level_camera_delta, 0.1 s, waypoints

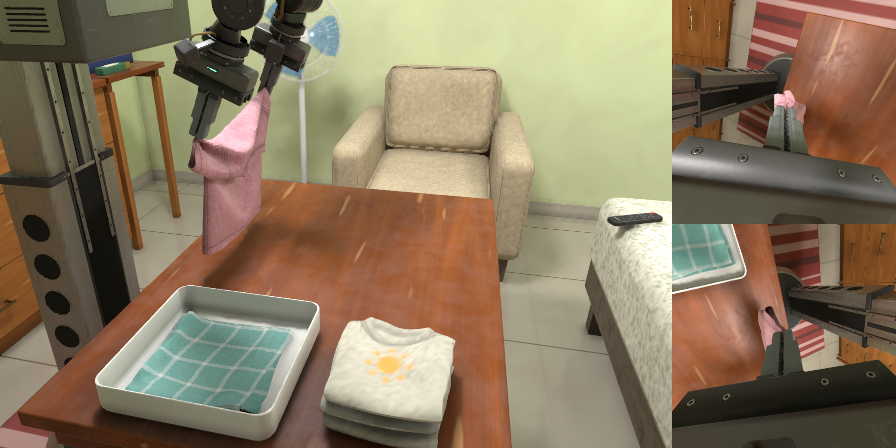R -217 225 808, -40 91 9, -89 -41 19, 3. L -150 225 1114, -39 91 16, 90 41 -16, 3. Camera 510, 0 44 90, 100 0 0

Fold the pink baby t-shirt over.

R507517498500500500498 L505516499500500500498
